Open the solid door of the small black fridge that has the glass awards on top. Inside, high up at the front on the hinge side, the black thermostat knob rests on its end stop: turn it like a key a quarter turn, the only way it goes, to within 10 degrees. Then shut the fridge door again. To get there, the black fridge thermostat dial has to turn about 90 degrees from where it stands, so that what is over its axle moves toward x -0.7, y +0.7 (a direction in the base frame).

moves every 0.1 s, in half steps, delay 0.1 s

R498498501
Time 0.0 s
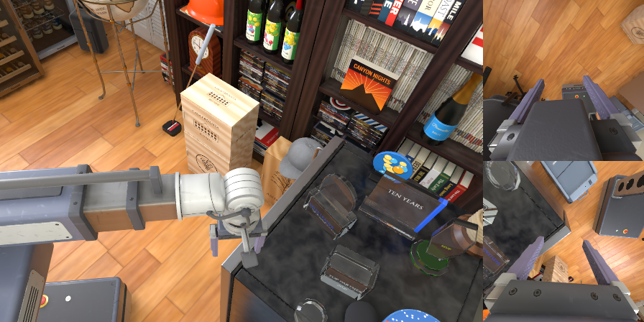C553 R507682322500600500401500489080e482619319 L281682482500600500599500511080e283619457

R500498514498496497500
R506498535494490495493
R511496563489484491500 L497498500
R516494587485478489496
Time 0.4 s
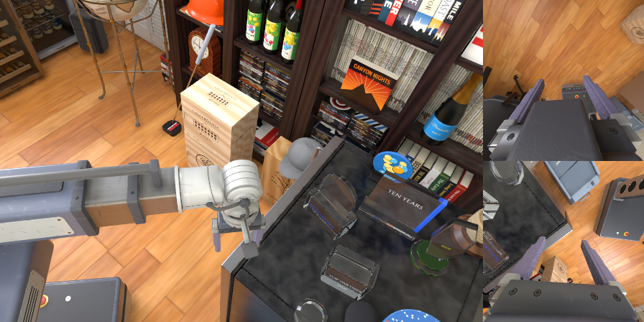C553 R508682328503600496401502484073e481620326 L281682482500600500599500511080e284620457

R520492604481472487500
R526490609480472485495
R533488609482472486500
R539486607482472486496
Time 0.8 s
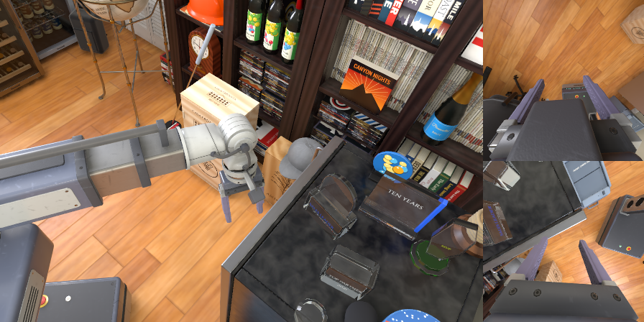C553 R513681349514598484407508465065e481619349 L281682482500600500599500511080e284619457

R546486605482472486500
R550484604482474486497
R553482602483474487500
R554482599483476487496
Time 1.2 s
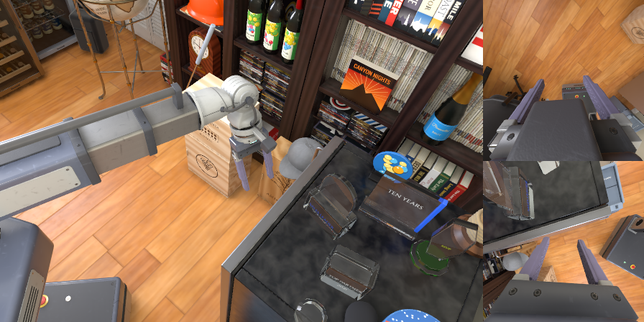C553 R523678370527593476416511447058e485619371 L281682482500600500599500511080e283619457

R556480600483476487500
R558478599483476487497
R561478596485476489500
R560478595486478488496
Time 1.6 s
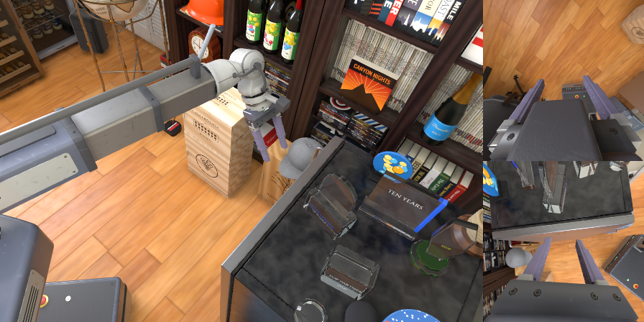C553 R534675390539588471427510433051e490619392 L281682482500600500599500511080e283619457

R564476597486478488500
R563476595486478488497
R566476596485478489500
R565474598485478489497
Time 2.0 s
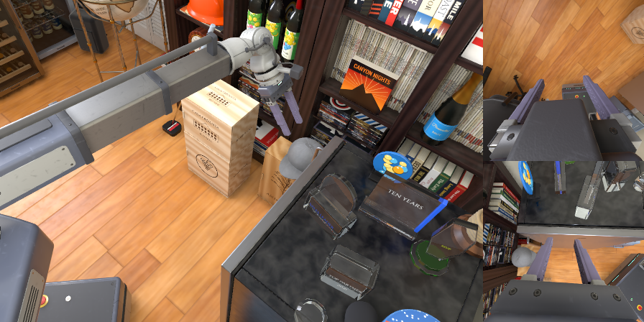C553 R547670409550581469439508422044e498619411 L281682482500600500599500511080e283619457

R563474595486478488500
R559474596486478488496
R559474596487480489500
R559474600487480489500
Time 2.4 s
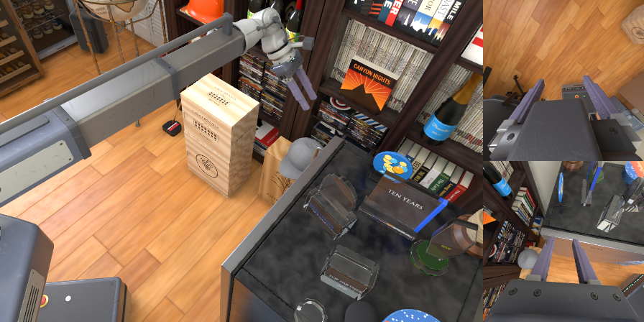C553 R560666429560574470451504413037e505619430 L281682482500600500599500511080e283619457

R553476588487482489500
R542478569490484493500
R524484544494490495500
R510490520
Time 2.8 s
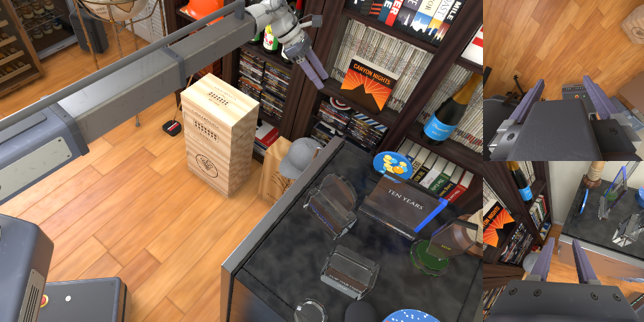C553 R569663444567568471461500408037e510619443 L281682482500600500599500511080e284619457

hold
hold
hold
hold
hold
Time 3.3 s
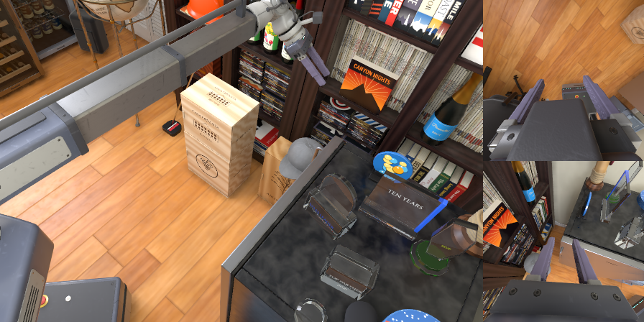C553 R569662445567568471461500408037e510619444 L281682482500600500599500511080e283619457

R499500498 L499502498
R499508498e499512498 L499510498e500512500
R499518498e499522498 L499520498e500522500
R498526497e499530498 L497528500e500530500
R498532497e499536498 L497534500e500536500
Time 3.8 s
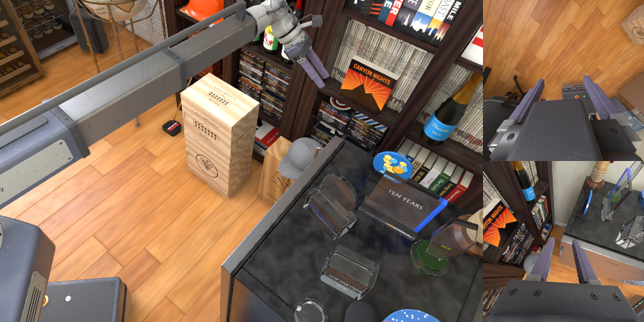C553 R569667444567568471461500408037e510623444 L281687482500600500599500511080e284623457

R499540498e502542499 L499542498e500542500
R499548498e503546500 L499550498e500546500
R499556498e504548499 L499558498e500548500
R499556498e503548498 L499560498e500548500
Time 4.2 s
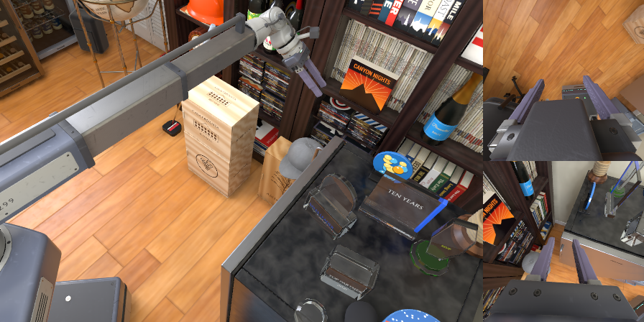C553 R569677444567569472461500408037e510632444 L281696482500600500599500511080e283632457

R497552500e502548499 L499558498e500548500
R497552500e500548500 L499560498e500548500
R497550500e500548500 L497558500e500548500
R499552498e502548499 L497560500e500548500
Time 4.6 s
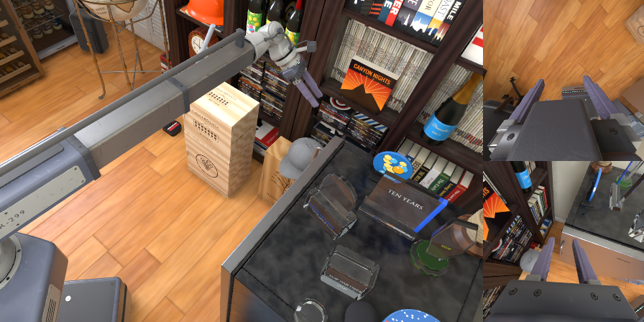C553 R569686444566569472461500408037e510642444 L281705482500600500599500511080e284642457

R499552498e502548499 L499560498e500548500
R499550498e502548499 L499560498e500548500
R499550498e500548500 L499560498e500548500
R499552498e500548500 L499560498e500548500
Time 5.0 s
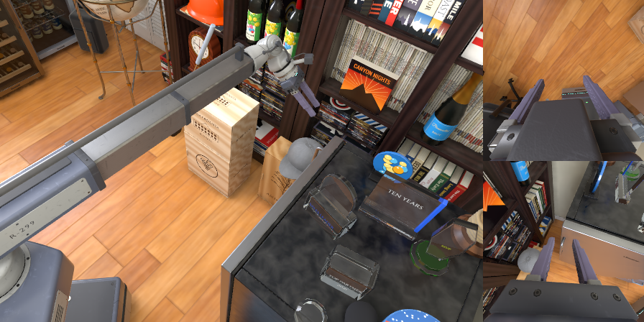C553 R569697444566569472461500408037e511652443 L281716482500600500599500511080e283652457

R497552500e500548500 L499560498e500548500
R499552498e500548500 L499562498e500548500
R499552498e500548500 L499562498e500548500
R499548498e500548500 L499558498e500548500
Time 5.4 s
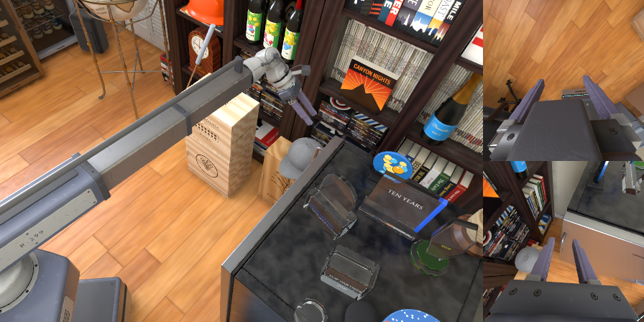C553 R569706444566570472461500408037e511662443 L281725482500600500599500511080e284662457

R497548500e498548501 L499558498e500548500
R497552500e500548500 L498560501e500548500
R499552498e502548499 L498560501e498548501
R499550498e502548499 L499558498e500548500
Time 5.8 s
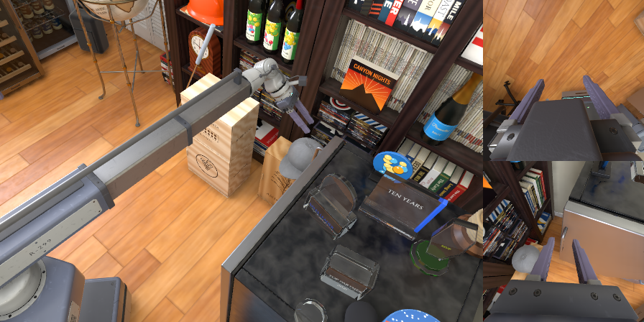C553 R569718444566570472461500408037e511672443 L281736482500600500599500511080e283672457

R499550498e500548500 L499560498e499548498
R497552500e500548500 L499560498e500548500
R499552498e502548499 L499560498e500548500
R499550498e500548500 L499560498e500548500
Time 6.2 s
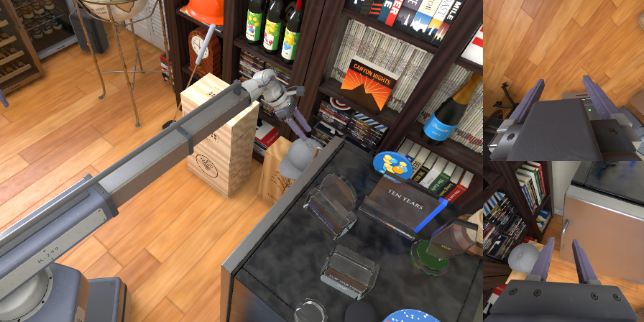C553 R569726444566570472461500408037e511682443 L281745482500600500599500511080e284682457

R499548498e500548500 L499558498e500548500
R499550498e500548500 L499558498e500548500
R499550498e500548500 L499558498e500548500
R499548498e500548500 L498556501e500548500
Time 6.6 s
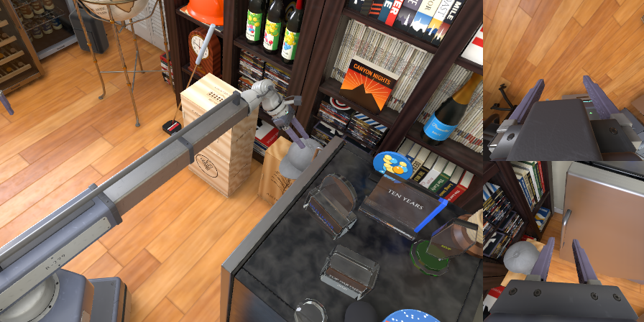C553 R569736444566569472461500408037e510692443 L281755482500600500599500511080e284692457

R497542500e497548502 L498550501e498548501
R498532501e494542502 L499540498e500542500
R500522500e497530502 L499528498e499530498
R499512498e500516500 L499514498e500516500
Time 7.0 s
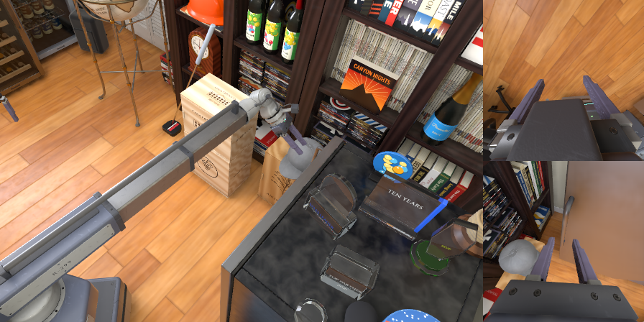C553 R569744445567568471461500408037e510701444 L281763482500600500599500511080e283701457

hold
hold
hold
R520494490
R542494480499500498500
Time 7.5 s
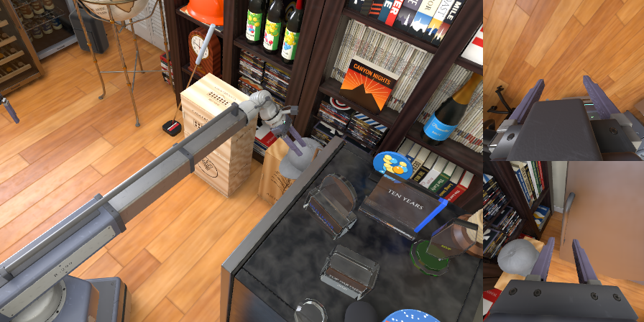C553 R569745444567568471461500408037e511702443 L281764482500600500599500511080e283702457

R556494472
R556496472
R548496478
R536496484
